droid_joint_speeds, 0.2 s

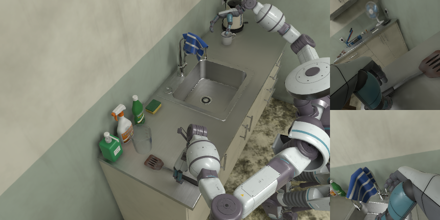R joints 101 68 -38 84 107 -73 31, 776 -447 316, 1 73 -68, 100 -2 0, 81, tips 21 7 153, 30 108 154, 6 108 154. L joints 145 74 -117 129 -111 112 -40, 554 450 40, 0 1 -100, 0 -100 -1, 44, tips 22 -26 153, 30 -90 155, 6 -90 154. Torso joints 375. Camera 119 1133 1397, 41 -55 -73, -85 -52 -8

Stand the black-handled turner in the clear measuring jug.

[0.00, 0.00, 0.00, 0.00, 0.00, 0.00, 0.01, 0.32, 0.000, 0.000, 0.000, 0.000, 0.000, 0.000, 0.000, 0.000, 0.000, -0.11, 0.00, -0.03, 0.00, -0.09, -0.09, 0.05, 0.64, 0.000, 0.000, 0.000, 0.000, 0.000, 0.000, 0.000, 0.000, 0.000, 0.000]
